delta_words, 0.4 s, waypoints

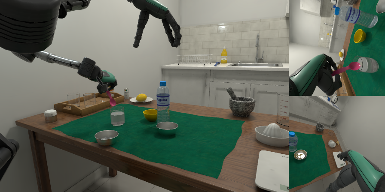R 34 -19 612, 0 100 0, 98 0 21, 96, tips 15 -12 123, 21 106 124, 4 106 125, -13 107 122, -28 104 102. L -191 189 949, -27 74 61, -75 23 -62, 4, tips 17 -33 106, 18 -60 108, 7 -44 71, -10 -41 63, -21 -40 57. Camera 371, -1 23 97, 100 3 0

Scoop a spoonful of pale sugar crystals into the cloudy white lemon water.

R right 0 tipaway 0 L left 12 down 13 near 92 tipnear 10 ccw 4 close 2t500498499i500503499m500500500r500500500l500500500
